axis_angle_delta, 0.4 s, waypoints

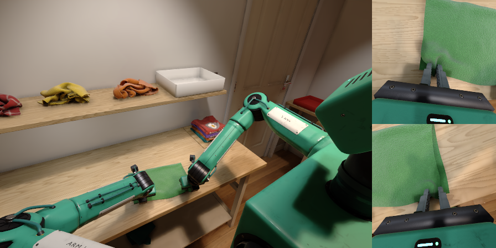R 546 -54 25, 42 -12 -90, -25 -97 1, 21. L 607 165 25, 42 -12 -90, -26 -97 1, 13. Base. Camera 55 356 757, 69 -52 -51, -57 -82 7

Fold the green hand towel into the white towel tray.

right position: -0.2 -0.8 0.0; rotation: -0.52 -0.46 -0.71 0.1; gripper: 3.3
left position: 0.1 0.5 0.0; rotation: -0.82 -0.58 -0.02 0.2; gripper: 3.2
